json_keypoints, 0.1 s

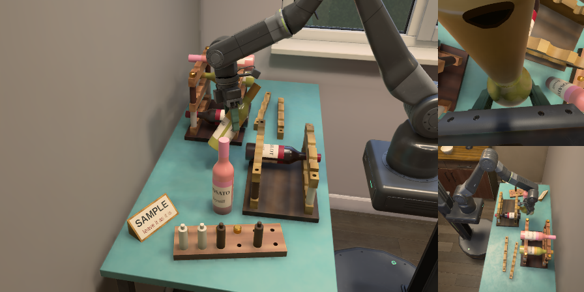R 595 -30 161, -16 13 -98, -42 89 19, 57. Base. Camera 452 985 757, 15 -82 -55, -98 -19 1
{"arm": {"points": [614.7, -46.0, 278.4, 611.4, -64.8, 153.8, 578.7, 3.9, 168.4]}, "base": [0.0, 0.0, 0.000]}

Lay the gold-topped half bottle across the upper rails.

{"arm": {"points": [594.4, -50.9, 293.5, 606.2, -54.7, 169.4, 577.9, 5.0, 183.3]}, "base": [-0.1, 0.2, 0.000]}
